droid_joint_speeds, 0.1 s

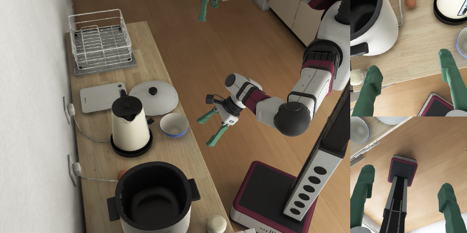R joints 108 2 13 -156 115 -155, 526 37 455, 0 0 -100, 0 -100 0, 100. L joints -14 98 133 -132 74 96, 329 433 249, 44 42 -79, 70 -72 1, 90. Torso joints 890. Camera 77 1122 1126, 32 -59 -74, -87 -49 1

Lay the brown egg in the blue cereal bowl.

[-0.17, 0.01, 0.37, -0.01, 0.20, 0.08, 0.00, 0.56, -0.61, -0.82, -0.02, 0.20, -0.94, 0.13, 0.000]
